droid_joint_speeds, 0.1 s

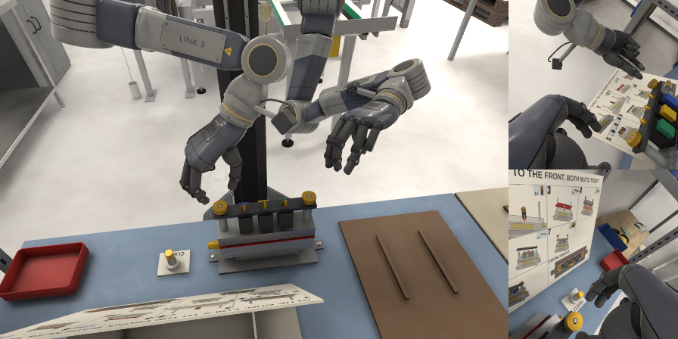R joints 6 105 -104 74 82 -107 133, 530 -86 1073, 0 0 -100, 34 -94 0, 39, tips 15 20 124, 24 74 126, 6 74 125, -10 40 66, -22 39 59. L joints -23 31 57 108 53 -101 -73, 511 149 1081, 55 -42 -72, -33 69 -65, 39, tips 15 -20 124, 24 -74 126, 6 -74 125, -10 -40 66, -22 -39 59. Torso joints 630. Base. Camera 920 -44 1483, -72 5 -69, 11 99 -4

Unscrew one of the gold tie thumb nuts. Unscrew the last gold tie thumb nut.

[-0.01, -0.01, -0.01, 0.00, -0.01, 0.00, 0.01, 0.59, 0.000, 0.000, 0.000, 0.000, 0.000, 0.000, 0.000, 0.000, 0.000, 0.000, 0.000, 0.000, 0.000, 0.000, 0.000, 0.64, 0.22, -0.90, -0.38, 0.02, -0.36, 0.00, 0.59, 0.000, 0.000, 0.000, 0.000, 0.000, 0.000, 0.000, 0.000, 0.000, 0.000, 0.000, 0.000, 0.000, 0.000, 0.000, 0.006, 0.000, 0.000, 0.00]
